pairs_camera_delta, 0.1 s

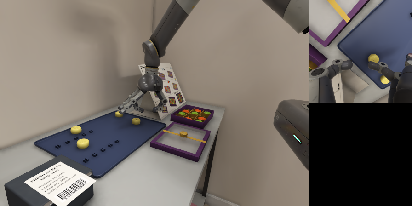R -30 40 798, -9 96 27, -95 0 -32, 40, tips 0 -33 158, 30 124 157, 0 30 161, -30 122 159. Base. Camera 1156, 6 -96 -29

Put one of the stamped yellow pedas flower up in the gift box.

position x=-41 y=+5 z=-2 rotation rx=+0.4 ry=-2.5 rz=-0.3 grip=-1 thumb thumb_x=+0 thumb_y=+0 thumb_z=+1 index index_x=+0 index_y=+0 index_z=+1 middle middle_x=+0 middle_y=+0 middle_z=+0 ring ring_x=+0 ring_y=+3 ring_z=-3 | base forward=+0 left=+0 turn_left=+0.0
